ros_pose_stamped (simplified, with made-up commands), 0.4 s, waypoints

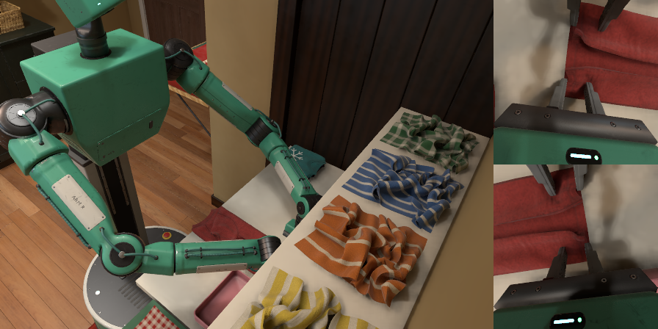R 657 70 798, 0 26 -96, 100 0 0, 32. L 658 176 798, 0 -26 -97, -100 0 0, 31. Base. Camera 950 -490 1812, -45 60 -66, 78 62 3
right_pose: {position: {x: 0.6569, y: 0.0696, z: 0.7984}, orientation: {x: -0.699, y: -0.703, z: -0.095, w: 0.094}}
right_gripper: {position: 0.0319}
left_pose: {position: {x: 0.6584, y: 0.1762, z: 0.7981}, orientation: {x: 0.701, y: -0.701, z: 0.091, w: 0.095}}
left_gripper: {position: 0.0313}
base: {forward: 0.0000, left: 0.0000, turn_left: 0.000}

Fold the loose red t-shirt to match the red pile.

right_pose: {position: {x: 0.6531, y: 0.0691, z: 0.7952}, orientation: {x: -0.700, y: -0.703, z: -0.091, w: 0.094}}
right_gripper: {position: 0.0192}
left_pose: {position: {x: 0.6548, y: 0.1761, z: 0.7949}, orientation: {x: 0.701, y: -0.701, z: 0.092, w: 0.095}}
left_gripper: {position: 0.0196}
